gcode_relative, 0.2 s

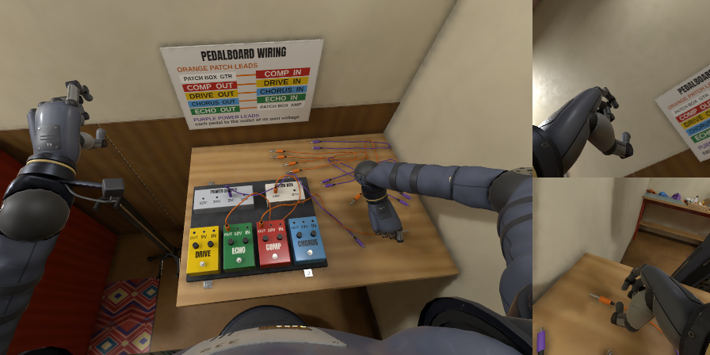R 367 -434 51, 0 -46 -89, -100 0 0, 13, tips 17 27 106, 17 67 108, 7 43 74, -10 41 66, -21 39 59. L 522 285 437, 86 0 -51, -51 0 -86, 33, tips 16 -14 110, 15 -80 110, 6 -43 74, -10 -40 66, -21 -39 60. Base. Head -6 55. Camera 121 -8 747, 57 -6 -82, -11 -99 0

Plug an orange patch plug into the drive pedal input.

T1 G91 G1 X-1.5 Y-16.0 Z-19.3 A-0.1 B-0.2 C-1.7 S12.8
T2 G91 G1 X0.0 Y0.0 Z0.0 A0.0 B0.0 C0.0 S33.0
